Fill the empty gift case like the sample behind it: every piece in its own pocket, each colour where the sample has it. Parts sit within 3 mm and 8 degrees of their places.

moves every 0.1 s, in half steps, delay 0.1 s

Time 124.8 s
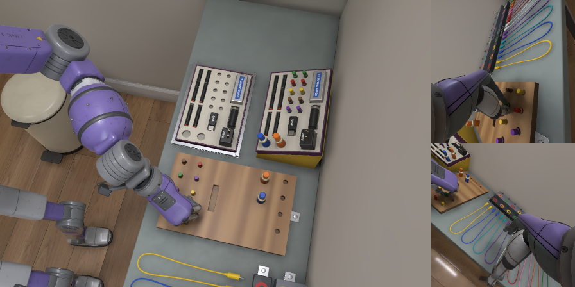C568 R445696234490599500599510493096t515488623i521606624m504606625r487607622e374685198 L478723300534591524442500581000t515465624i516445625m506457574r490460565e412677373

L515450550496502504500t500495499i500504499m500500497r500500497
L524456581494504508500t501495499i501504499m500500497r500500497
L528468597496504509500i501505499m500500497r500499498
L533474610496504509500
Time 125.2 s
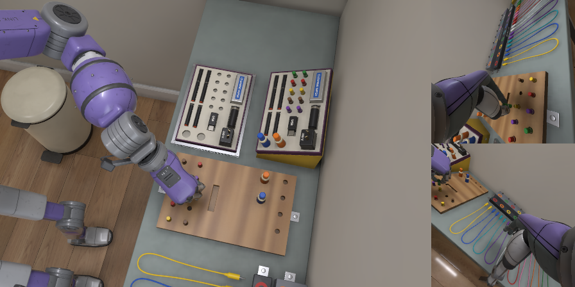C568 R445696234490599501599510493096t515488623i521606624m504606625r487607622e374685198 L482714311532593521444500583000t515465624i516444626m506456570r490460561e413669382

L532482607496504509500
L533488610494506508500
L533492610494506508500
L533494608496504509500
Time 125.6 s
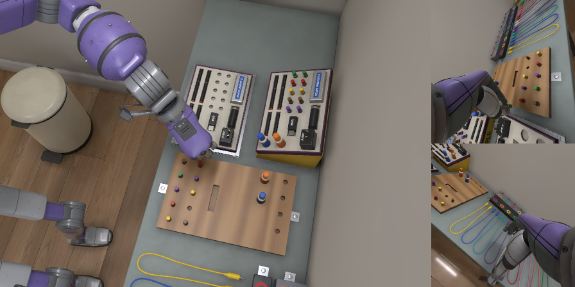C568 R445696234490599501599510493096t515488623i521606624m504606625r487607622e374685198 L488711334527595517447500585000t515465624i516445626m506457569r490459561e410656395

L532496607495504511500
L533498610495504511500i501506498
L531502609494504508500t501494498m500499499r500500499
L530506606496506509500t501492498i501508498m500499498r500500498
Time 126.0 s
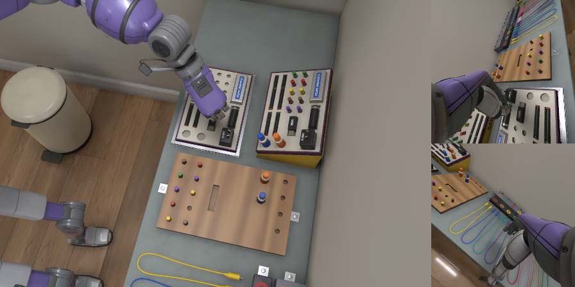C568 R445696234490599501599510493096t515488623i521606624m504606625r487607622e374685198 L494710356521597512449500586000t515465624i516445626m506457568r490459561e408648400

L531510609496506509500r500499498
L533514608496506509500i501508497m500500498r500499498
L533520604496504509500i501509497m500500498
L527530585496504507500
